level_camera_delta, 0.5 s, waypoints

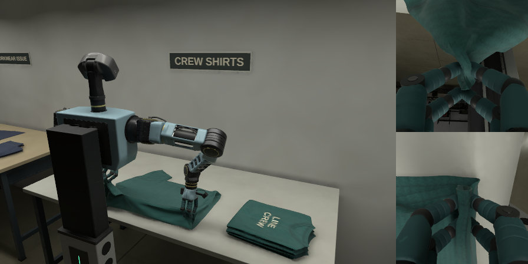R -56 801 1217, -9 98 -19, -44 -21 -87, 0, tips 18 -3 131, 19 9 132, -19 10 133, -19 -4 130. L -503 685 1374, -26 76 -59, 93 3 -37, 1, tips 19 10 129, 19 -7 128, -19 -5 128, -19 5 127. Base. Camera 865, 0 30 95, 100 2 0

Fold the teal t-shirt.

R498498494501500500500t500528481i500459468m500458468r500535472 L498498494500500500499t500479488i500530479m500527480r500472480 B522500501
